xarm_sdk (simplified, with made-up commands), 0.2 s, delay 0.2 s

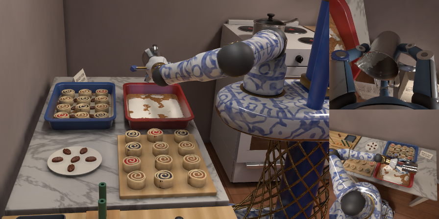R 422 -233 164, -1 -99 -16, -50 -13 86, 71, tips 0 -46 146, 39 22 146, -35 20 146. Base. Camera 605 1214 631, -14 -90 -41, -99 14 5
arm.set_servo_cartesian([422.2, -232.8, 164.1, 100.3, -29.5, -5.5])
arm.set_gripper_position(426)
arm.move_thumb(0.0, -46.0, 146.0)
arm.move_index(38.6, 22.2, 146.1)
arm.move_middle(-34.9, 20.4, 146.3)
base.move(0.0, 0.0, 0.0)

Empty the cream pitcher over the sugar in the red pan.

arm.set_servo_cartesian([422.3, -282.7, 160.4, 127.0, -24.4, -17.9])
arm.set_gripper_position(339)
arm.move_thumb(-1.0, -18.9, 139.0)
arm.move_index(8.6, 4.2, 135.1)
arm.move_middle(0.1, -1.6, 129.3)
base.move(0.0, -0.2, 0.0)
